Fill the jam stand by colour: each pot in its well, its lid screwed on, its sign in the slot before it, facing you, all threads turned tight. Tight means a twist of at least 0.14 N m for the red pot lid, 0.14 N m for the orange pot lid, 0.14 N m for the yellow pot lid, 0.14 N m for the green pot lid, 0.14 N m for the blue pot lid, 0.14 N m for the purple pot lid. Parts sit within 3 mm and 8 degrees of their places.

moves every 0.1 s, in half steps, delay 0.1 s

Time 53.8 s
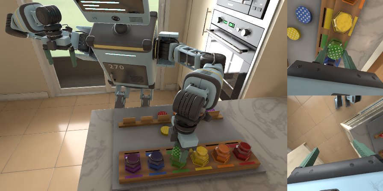C535 R404588440499600500598501482110e341554479 L530628347500600499503499400049e569576414

L500500500500538500500
hold
hold
L500500500500506500500
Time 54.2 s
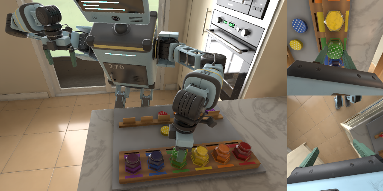C535 R404588440499600500598501482110e341554479 L530628347499600500488499401048e569577414

hold
hold
L500500500500502500514
hold
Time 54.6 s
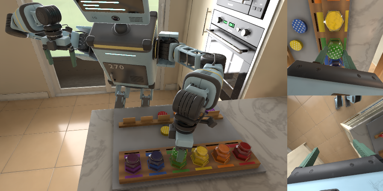C535 R404588440499600500598501482110e341554479 L530628347499600500487499401054e569577414

hold
hold
L500496500
L500478500
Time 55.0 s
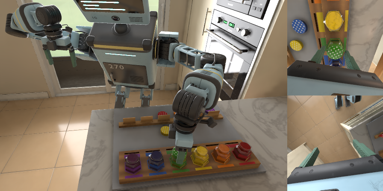C535 R404588440499600500598501482110e341554479 L530628347499600500486500401061e569577414

L499462505500494500500
L495468532500464500500
L491484561500432500503e545488527
L489494573500416500500e550490531
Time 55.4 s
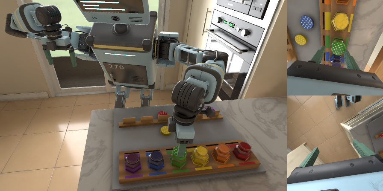C535 R404588440499600500598501482110e341554479 L529621353500600499512499401065e574574417

L488502576500414500500e548494532
L488512576500414500500e542496529
L488524576501412502500
L489536578501410502500
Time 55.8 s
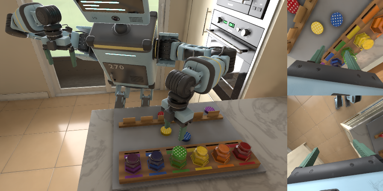C535 R404588440499600500598501482110e341554479 L527624370500600499570499429064e584573424

L487540579501410502500
L486540577501410502500e530508524
L488534564501424502500
L493524548501446502500
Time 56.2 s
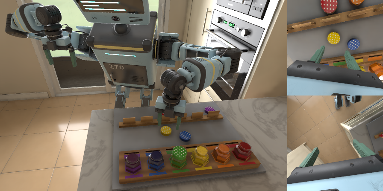C535 R404588440499600500598501482110e341554479 L525632386500600499599500484064e590576429

L497514527501468502500
hold
hold
L500520500
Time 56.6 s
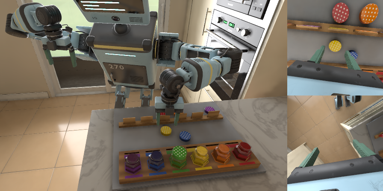C535 R404588440499600500598501482110e341554479 L524634389499600499600501499064e592577430

L500540500
L500550500
L500548500
L500534500
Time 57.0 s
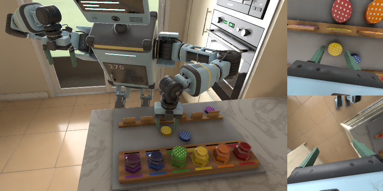C535 R404588440499600500598501482110e341554479 L524643389499600499600501498064e591580429

L500518500500500500474
hold
hold
hold
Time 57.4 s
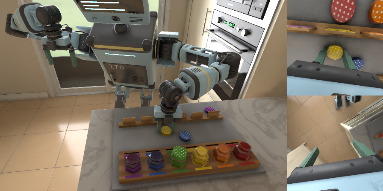C535 R404588440499600500598501482110e341554479 L524646389499600499600501498048e591581429

L502496499500498500500
L505478493500490500500e501486502
L512460481500476500500e501480502
L528450456500442500500e499480503
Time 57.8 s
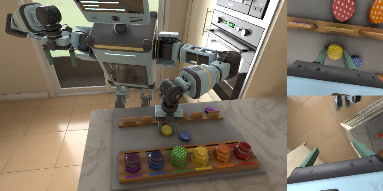C535 R404588440499600500598501482110e341554479 L525641387499600499600501507048e591579429

L545446433500408500500e495480499
L554444421500394500500e490478494
L556442417500390500500e485478490
L555442418500388500500e480482486
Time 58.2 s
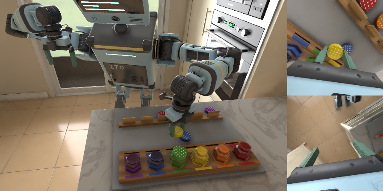C535 R404588440499600500598501482110e341554479 L536629371499600500568501574048e590575428

L555446418499388498500e474480483
L554464421499390498500e468486477
L550484426499398498500e465492474
L537504444499424498500e472500479
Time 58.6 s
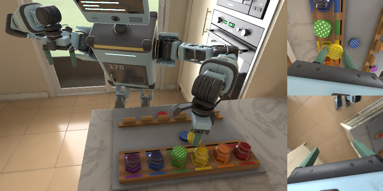C535 R404588440499600500598501482110e341554479 L547621354499600500492500600048e583572423

L524512466497452499500e483500487
L512510484497478499500e494504494
L504504495500494500500e497502499
hold
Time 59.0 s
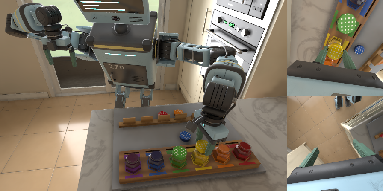C535 R404588440499600500598501482110e341554479 L551622349499600499470501595048e580572422

hold
L498510501
L500524500
L500524500
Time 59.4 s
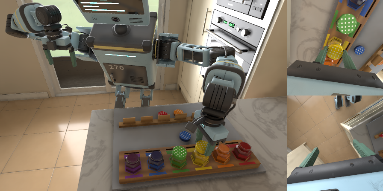C535 R404588440499600500598501482110e341555479 L551625349499600499470500596048e581573421

L500518500500504500500
L500510500498522501500
L500504500500546500500
L500502500500574500500
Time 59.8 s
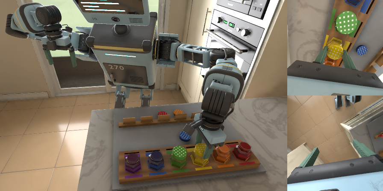C535 R404588440499600500598501482110e341555479 L551627349499600499488501599048e581574421

L500502500500594500500e502504499
L500502500500602500500
L500502500500604500500
L500502500500606500500e498502501
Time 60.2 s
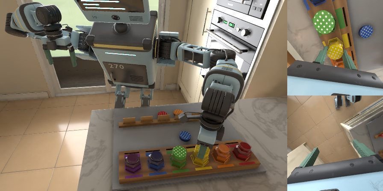C535 R404588440499600500598501482110e341554479 L551627349499600499558501582048e581576421

L500502500500606500500
L500502500500606500500
L500502500502606499500e497498499
L500502500502606499500
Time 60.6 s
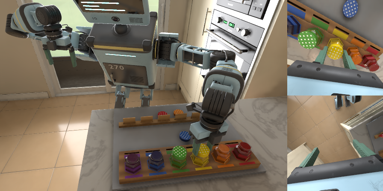C535 R404588440499600500598501482110e341554479 L551627349499600499599501516048e581576421

L498502501500606500500
L500502500500606500500
L500502500500606500500e499504498
L498502501499606498500
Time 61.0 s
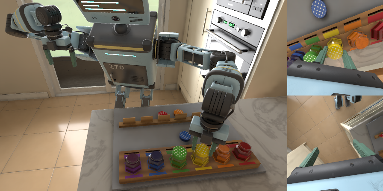C535 R404588440499600500598501482110e341554479 L551628349499600500580501440048e581577421

L498502501499606498500
L500502500502606499500e499500498
L500502500502602499500
L500500500500584500500
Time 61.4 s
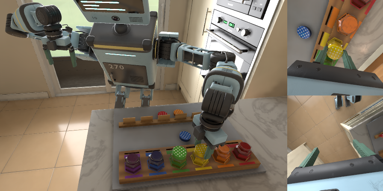C535 R404588440499600500598501482110e341554479 L551628349500600500516500401049e581577421

L498500501500564500500
L498500501499538498500
hold
hold
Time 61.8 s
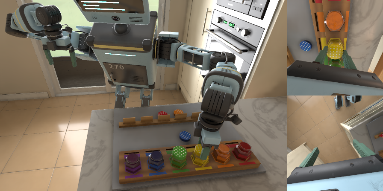C535 R404588440499600500598501482110e341554479 L551628349500600499488499401048e581578421

L500500500500504500513
hold
hold
hold
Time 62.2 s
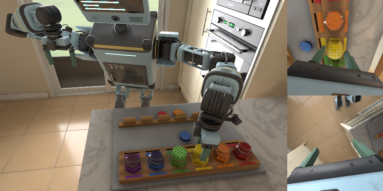C535 R404588440499600500598501482110e341554479 L551628349500600499486499401061e581578421

L500496500
L500478500
L499460507500494500500e501478506
L495466544500468500500e532482528
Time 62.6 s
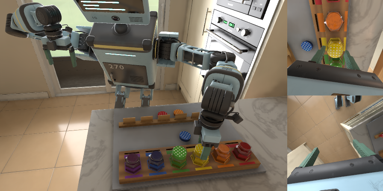C535 R404588440499600500598501482110e341554479 L551623350500600499488499401061e581576421

L490484584500440500503e558490550
L489500605499426503500
L487510611501420502500
L486516614501416502500
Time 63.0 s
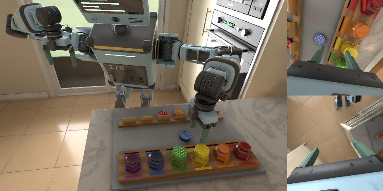C535 R404588441499600500598501482110e341555479 L549622370500600499538499407064e595576433

L484524617501414502500
L485526619501416502500e546514561
L485528619501416502500e542512561
L485528619501414502503
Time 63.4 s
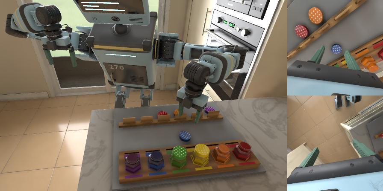C535 R404588440499600500598501482110e341554479 L546627396500600498585499448064e605579447

L486530616503416501500
L487526602503426501500
L490522575501446502500
L493516545501466502500
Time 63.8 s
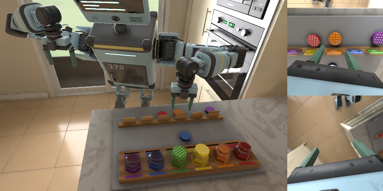C535 R404588440499600500598501482110e341554479 L543633417500600499600500498067e611583456

L497508520
hold
hold
L500520500
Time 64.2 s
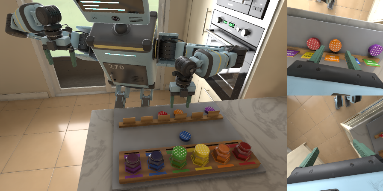C535 R404588440499600500598501482110e341554479 L543634420500600499600500505067e611584458

L500542500
L502550499
L502548499
L500534500
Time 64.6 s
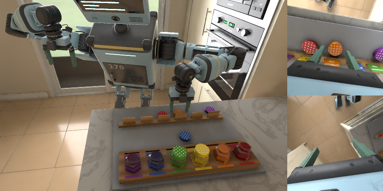C535 R404588440499600500598501482110e341554479 L543644419500600500600500505067e611586458

L500516500500500500471
L500506500
hold
hold
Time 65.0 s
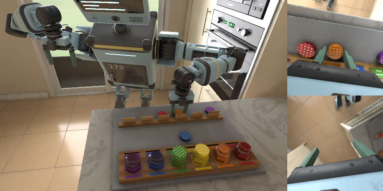C535 R404588440499600500598501482110e341554479 L543646419500600500600500505048e611586457

L500496500
L499478498500498500500
L503456494500494500500
L510432478500482500500
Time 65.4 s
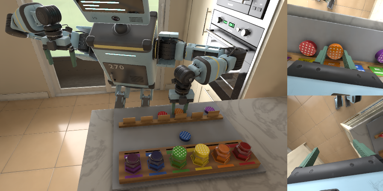C535 R404588440499600500598501482110e341554479 L543641419500600499600500507048e611585458

L519422457500466500500
L531438425500444500500e490480483
L540464401500424500500e485480474
L547478393500416500500e483484466
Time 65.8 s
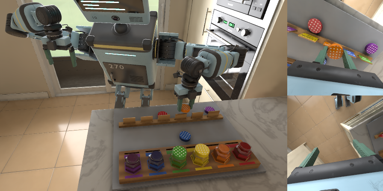C535 R404588440499600500598501482110e341554479 L550628404499600500589501545048e609581454

L547480393500416500500e477484460
L546480391499416498500
L548480390499414498500
L547482388497414499500
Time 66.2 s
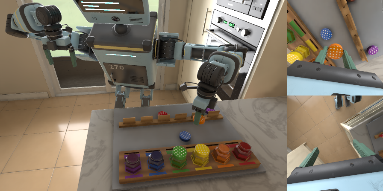C535 R404588440499600500598501482110e341554479 L559623380499600500544500590048e603578444

L548484390497416499500
L545488394499418498500e449478442
L541494403499424498500
L531504429499444498500
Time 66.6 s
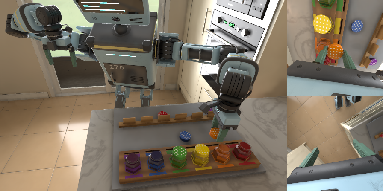C535 R404588440499600500598501482110e341555479 L569620357499600500485500599048e592574431

L518516460499468498500
L508514482
hold
hold
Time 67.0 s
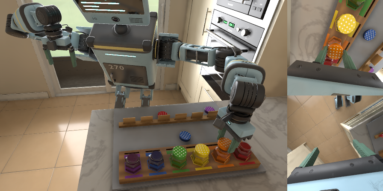C535 R404588440499600500598501482110e341555479 L571622352499600500471500596048e589575428

hold
L502512499
L502522499498500501500
L500524500
L500518500500502500500
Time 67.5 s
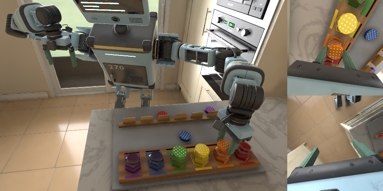C535 R404588440499600500598501482110e341555479 L571625352499600499471501596048e590576428

L500510500500522500500
L500504500500546500500
L500502500500572500500
L500502500500594500500e499498498
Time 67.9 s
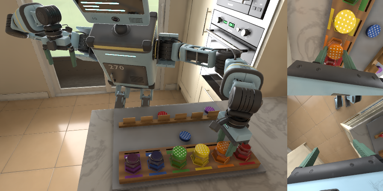C535 R404588440499600500598501482110e341555479 L571627352499600499495501600048e590577428

L500502500500604500500
L500502500500606500500
L500502500500604500500
L500502500500604500500e499502498
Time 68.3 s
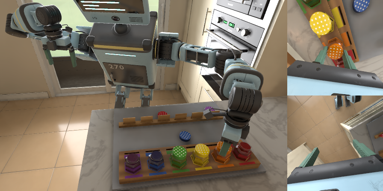C535 R404588440499600500598501482110e341554479 L571627352499600499566501575048e590578428

L500502500500606500500
L498502501500606500500
Re500500500 L498502501500606500500e497498499
L500502500502606499500
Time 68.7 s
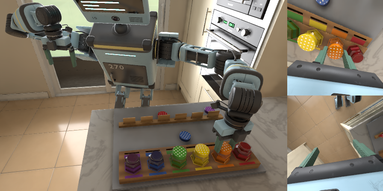C535 R404588440499600500598501482110e341554479 L571627352499600499600501506048e590578428

L500502500502606499500
L500502500500606500500
L500502500500606500500e502500499
L500502500500606500500
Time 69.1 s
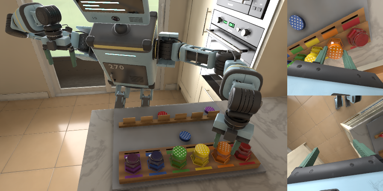C535 R404588440499600500598501482110e341554479 L571628352499600499574500433048e590578428

L500502500499606498500
Re500502500 L500500500499602498500e500498500
L500500500499584498500
L498500501499564498500
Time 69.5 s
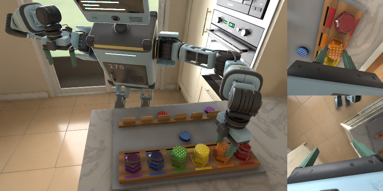C535 R404588440499600500598501482110e341554479 L571628352500600499510499400048e590578428

L498500501500542500500
L498500501500520500500
hold
hold
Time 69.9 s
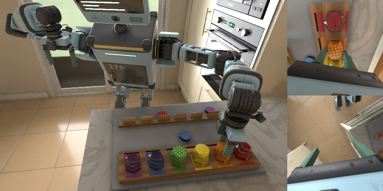C535 R404588440499600500598501482110e341554479 L571628352500600499488499401048e590579428

L500500500500504500513
hold
hold
hold
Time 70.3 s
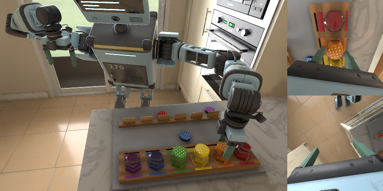C535 R404588440499600500598501482110e341554479 L571628352500600499487499401061e590579428

L500490500
L500470500
L488462511500480500500
L469472534500446500500
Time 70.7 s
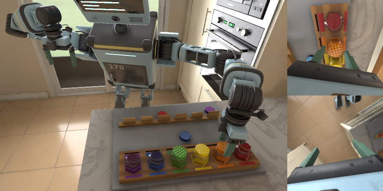C535 R404588440499600500598501482110e341554479 L570623353500600499492499400061e590577428

L455488551500424500503e526490529
L451498555501416502500
L448506555501416502500
L448520555501416502500
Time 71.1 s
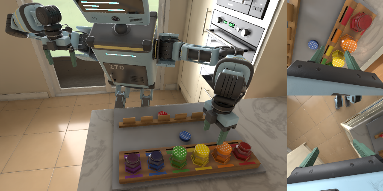C535 R404588440499600500598501482110e341554479 L560622364500600499549499413064e595576434

L448534555501414502500
L448542555501414502500e513508515
L449544556501412502500e512506514
L456536548501424502500
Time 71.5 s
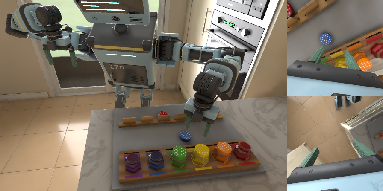C535 R404588440499600500598501482110e341554479 L549630376500600499592500460064e598579437

L469526534501446502500
L483516519500468500500
hold
L498500501
